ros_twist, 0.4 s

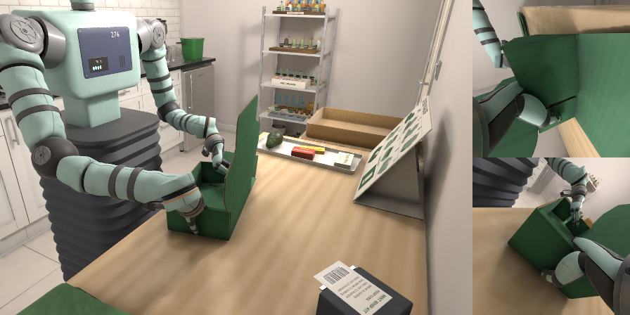R 466 -149 20, 0 7 -100, -17 98 7, 5, tips 12 30 103, 17 47 103, 3 50 102. L 445 103 47, 80 15 -59, -19 98 -1, 0, tips 11 -29 104, 17 -39 104, 3 -41 105. Base. Camera 855 -722 528, -40 82 -41, 89 45 2

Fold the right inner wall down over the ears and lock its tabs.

right_twist: {linear: {x: 0.003, y: 0.000, z: 0.019}, angular: {x: -0.17, y: -0.02, z: 0.01}}
right_gripper: {position: 0.000}
right_thumb: {thumb_x: 0.007, thumb_y: 0.037, thumb_z: -0.025}
right_index: {index_x: 0.000, index_y: -0.027, index_z: -0.013}
right_middle: {middle_x: 0.002, middle_y: -0.016, middle_z: -0.005}
left_twist: {linear: {x: 0.005, y: 0.000, z: 0.018}, angular: {x: 0.00, y: 0.00, z: 0.00}}
left_gripper: {position: 0.000}
left_thumb: {thumb_x: -0.009, thumb_y: 0.056, thumb_z: 0.021}
left_index: {index_x: 0.003, index_y: -0.035, index_z: 0.017}
left_middle: {middle_x: -0.001, middle_y: -0.016, middle_z: 0.010}
cmd_vel: {linear: {x: 0.000, y: 0.000}, angular: {z: 0.000}}
